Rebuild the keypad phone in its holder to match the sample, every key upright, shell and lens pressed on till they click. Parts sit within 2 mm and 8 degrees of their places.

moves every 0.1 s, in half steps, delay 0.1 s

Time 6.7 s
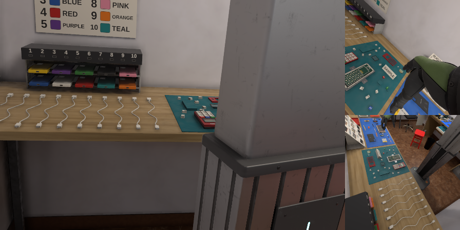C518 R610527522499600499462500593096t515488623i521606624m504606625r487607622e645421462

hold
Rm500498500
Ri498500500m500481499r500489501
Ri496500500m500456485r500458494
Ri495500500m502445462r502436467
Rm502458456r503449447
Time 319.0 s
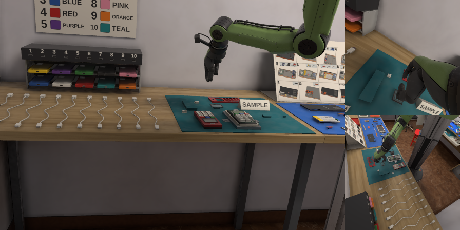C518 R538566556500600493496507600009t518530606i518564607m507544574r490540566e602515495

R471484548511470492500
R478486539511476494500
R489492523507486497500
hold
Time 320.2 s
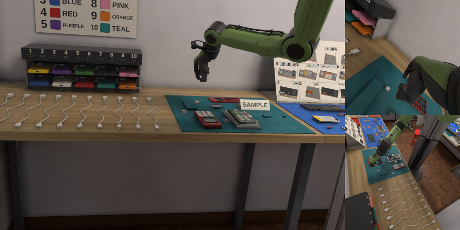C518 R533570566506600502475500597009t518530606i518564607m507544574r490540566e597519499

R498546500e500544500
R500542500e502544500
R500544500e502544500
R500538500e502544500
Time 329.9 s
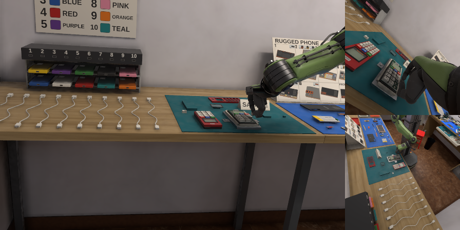C518 R573579504511595529486473595001t518534606i519556608m507545564r490542557e633519499

hold
hold
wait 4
R500506498498498502500
R502512498497496504500
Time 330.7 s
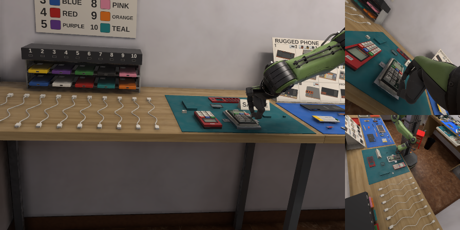C518 R573580504510596528485474595001t518534606i519556608m507545564r490542557e633519499

R502514498496498501500
R500514498
R500512500498500500500
R498508500
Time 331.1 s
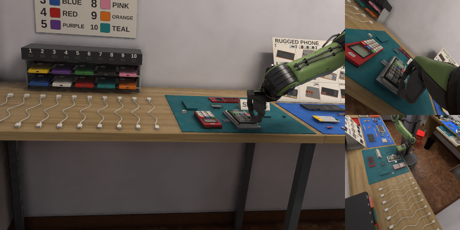C518 R573583504509596525484476596001t518534606i519556608m507545564r490542557e635520499

hold
R500502498500500500500
R498500498
R497498495500500500500
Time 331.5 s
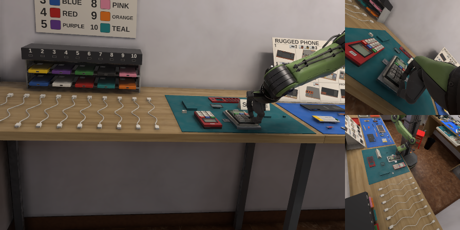C518 R573584504509596525484477596001t518534606i519556608m507545564r490542557e635520498

hold
hold
hold
Rt500502500i500498499
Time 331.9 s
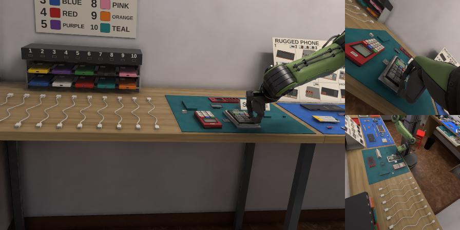C518 R572584503509597525484477596001t518534606i519556608m507545564r490542557e634520498

Rt500499500i500501500
Rt500498500i500502500
Rt500496501i500503500
Rt500496500i499506500m500499503r500499502
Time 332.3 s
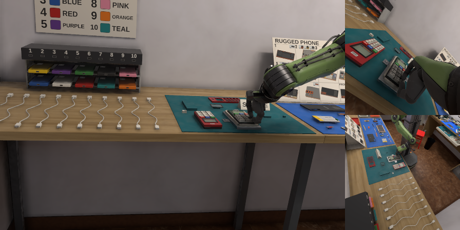C518 R572584503509597524484477596002t518533606i519557608m507545564r490542557e634520498

Rt500498500m500499505r500499505
Rm500500506r500498506
Rm500500506r500499506
Rm499500505
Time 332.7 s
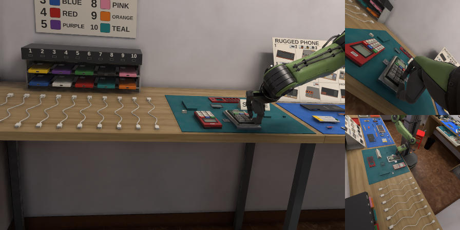C518 R572584503509597525484477596007t518531606i518562608m507544569r490541562e634520498

hold
Rr500500501
Rm500500501r500500501
hold
R500496498t499497500i499503500
R499486496502498500500
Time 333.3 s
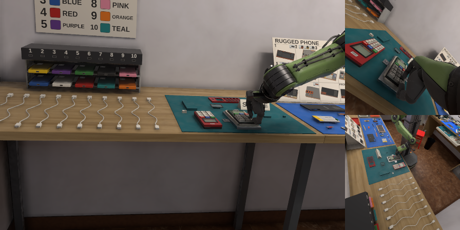C518 R572584503509597525484477596007t518531606i518563608m506543574r490540566e634520498

R486486488500506502500
R466496473493518505500t500499500i500501500
R449504462489528508500
R440504457488532510500
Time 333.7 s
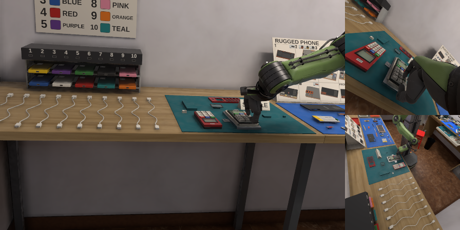C518 R567582499508597521493479598012t517528606i517566608m506544574r490540566e631523495

R436504456487534508500
R434504454485534506500
R435504450485532506500
R435506448485532506500
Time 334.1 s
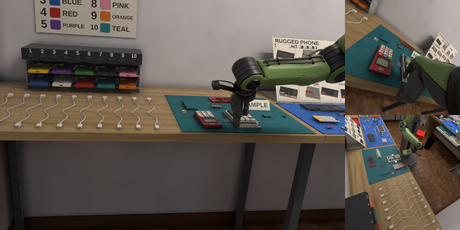C518 R553584488507599509519490598012t517528606i517566608m506544574r490540566e617530481

R440506455487534504500
R447508462490534500500
R458506467492534499500
R468504473496536499500
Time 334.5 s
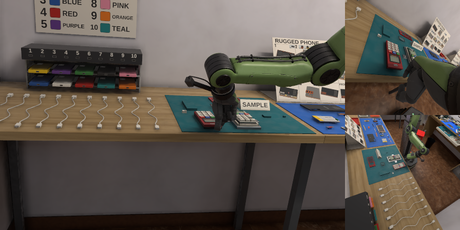C518 R541585478506600499543499590012t517528606i517566608m506544574r490540566e601530467

R477502478500536500500
R483498479502536500500
R487496482504534501500
R490496486506530501500
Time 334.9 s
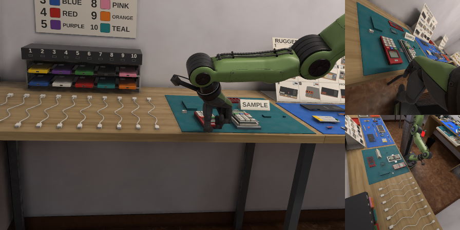C518 R536585473506600497566498575012t517528606i517566608m506544574r490540566e589524457

R495498491506522501500
R499498496
R500498498500502500500
hold
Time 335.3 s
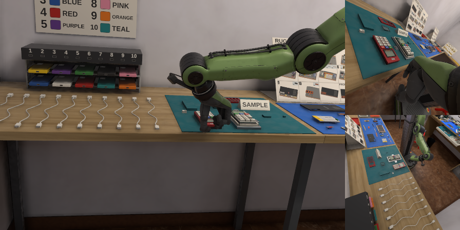C518 R535585472505600499575497566012t517528606i517566608m506544574r490540566e584520454

R500500500
hold
B505500500
B517500500
B532500500
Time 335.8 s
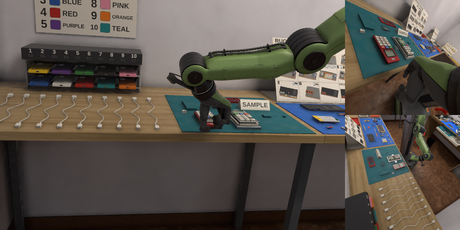C518 R534585471505600499575497566012t517528606i517566608m506544574r490540566e583520454

B540500500
B537500500
B524500500
B511500497
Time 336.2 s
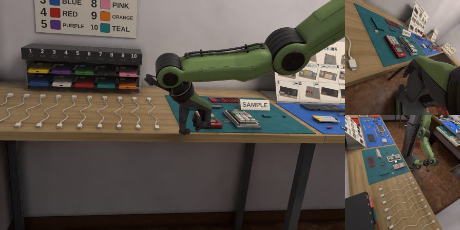C518 R518586465506600499575496566012t517528606i517566608m506544574r490540566e570520448

B509500488
B517500475
B529499462
R490506499 B539498450
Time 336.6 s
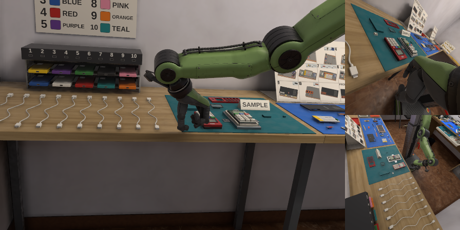C518 R518584470505600499578497562012t517528606i517566608m506544574r490540566e566520449

R496504501 B547498440
B553497434
R502500502 B557496428
B559496424
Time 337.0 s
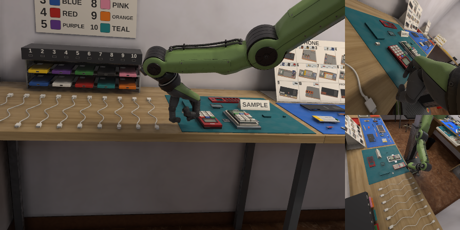C518 R514585489505600498588497547012t517528606i517566608m506544574r490540566e558520458

B559496426
B556496429
B553497433
B546497442
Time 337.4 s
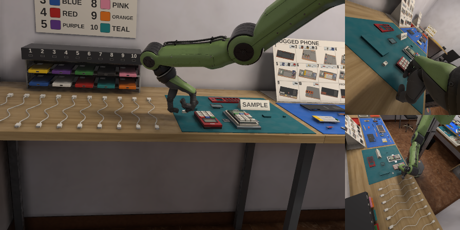C518 R514585515504600496597497524012t517528606i517566608m506544574r490540566e549520476

B538498452
R502498498 B529499464
B519499477
B509499489
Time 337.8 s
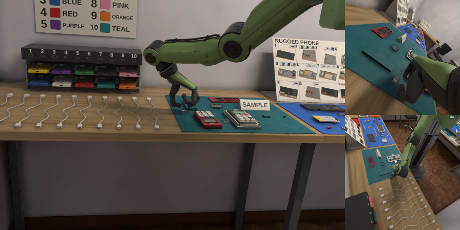C518 R515585526504600496599497513012t517528606i517566608m506544574r490540566e546520483

R501498496
hold
R500498498
hold
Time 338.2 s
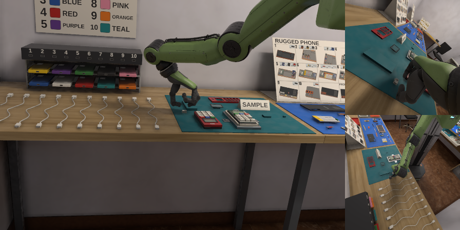C518 R516585526504600496599497512012t517528606i517566608m506544574r490540566e546520484

hold
R500500500 B500500500
hold
hold
R503506509508502503500
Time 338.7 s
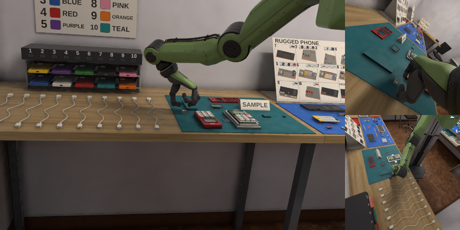C518 R516585526504600496599497512012t517528606i517566608m506544574r490540566e546520484

R508512517511502506500
R506514515509502505500
R501514504
R498516498500500502500
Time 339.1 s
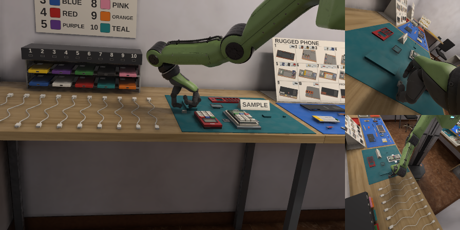C518 R516587529500600502599499511012t517528606i517566608m506544574r490540566e548521484

R496516497
hold
R500502500
hold
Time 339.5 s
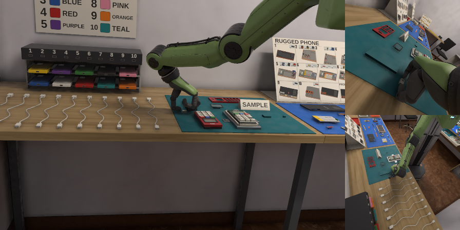C518 R516590529500600501599500511012t517528606i517566608m506544574r490540566e547521484

hold
Rt500504500i500496500
Rt500505500i500495500
Ri500495500
Ri501495500
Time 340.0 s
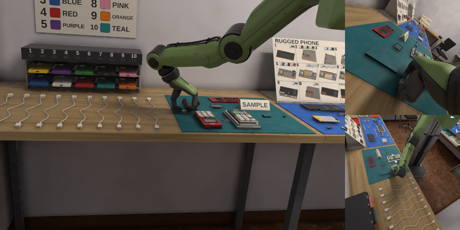C518 R516590529500600502599500511006t517531606i518563608m506543574r490540566e547521484

Ri501495500
Rt500501500i501494500
Ri500499499
Rt501501499i500498498m500500499r500500499
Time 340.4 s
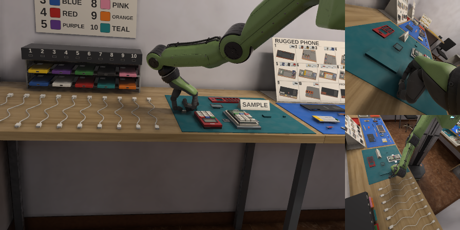C518 R516590529500600502599500511003t517532607i519558609m506543574r490540566e547521484

Rt501503497i501497497m500500497r500500497
Rt501503498
Rt500504498i501495498m500500497r500500497
Rm500500497r500500497
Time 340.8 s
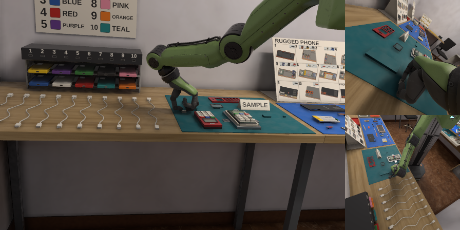C518 R516590529500600502599500511003t518533606i519559608m506544571r490540563e547521484

Rm500500497
Rm500500497r500500497
R500490500e500488500
R500472500m500500497r500501498e500472500
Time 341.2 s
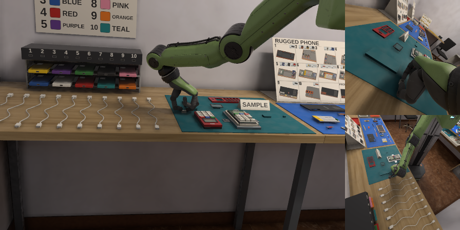C518 R516590529500600502599500511003t518533607i519559608m506544568r490540560e547521484

R500458500e500460500
R500456498e500458500
R500464498m500501499r500501499e500460500
R500480500e498474500
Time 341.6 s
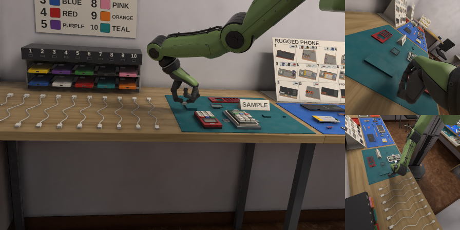C518 R516581529500600502599500511003t518533607i519559608m506544565r490541558e547514484

hold
hold
hold
hold
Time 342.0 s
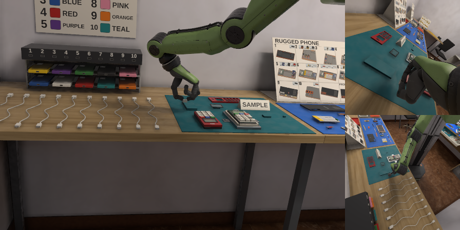C518 R516580529500600501599500511003t518533607i519559608m506545565r490542558e547511484

R500488500502494500500
R504482501502486500500
R510490498502476502500
R517500494501468504500
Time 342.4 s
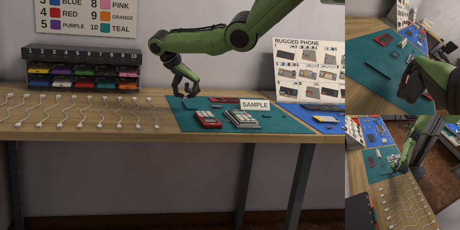C518 R517578529499600502598501518003t518533607i519559608m506545565r490542558e550513484

R519502493501464504500
R519498493501462504500
R519498493503462505500
R520500491505462505500
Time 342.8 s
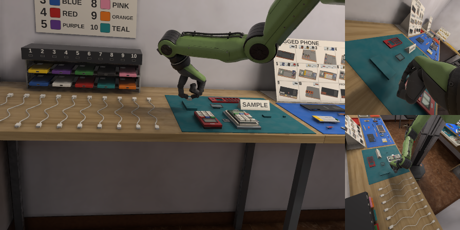C518 R521578528495600503590503544003t518533607i519559608m506545565r490542558e563520483

R520502491505462505500
R519502493505464505500
R517502494505464505500
R517502494505462505500
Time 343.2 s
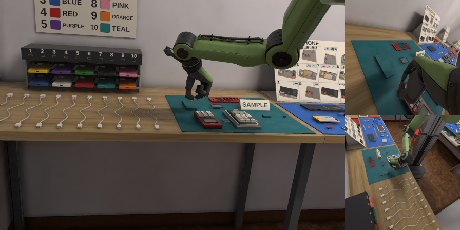C518 R525578527490599505574504567003t518533607i519559608m506545565r490542558e578523483

R517500494505462505500
R515500492506464503500
R515502492506464503500
R517504494506464503500
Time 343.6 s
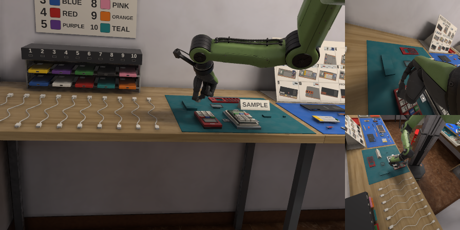C518 R529578525486599506552503585003t518533607i519559608m506545565r490542558e592522484

R517504494506462503500
R515502494506462503500
R515502492504462503500
R515502492504464501500
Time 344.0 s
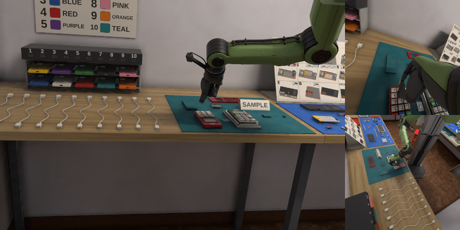C518 R532579525482598505526499596003t518533607i519559608m506545565r490542558e604518486

R515502492504464499500
R515502492504462499500
R515500492504462501500
R515500492502462498500
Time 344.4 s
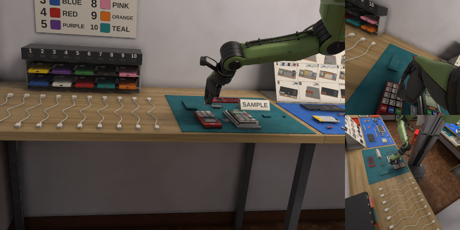C518 R536579523482598503498496600003t518533607i519559608m506545565r490542558e614512490

R516500490502462498500
R514500490502462498500
R514502490501462496500
R514502490501462496500
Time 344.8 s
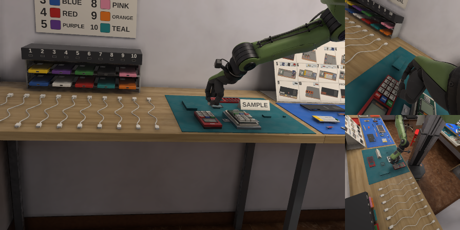C518 R539579522483599500470495595003t518533607i519559608m506545565r490542558e621502495

R514500490501462496500
R513500492499464496500
R513502492499464496500
R514502490497462495500
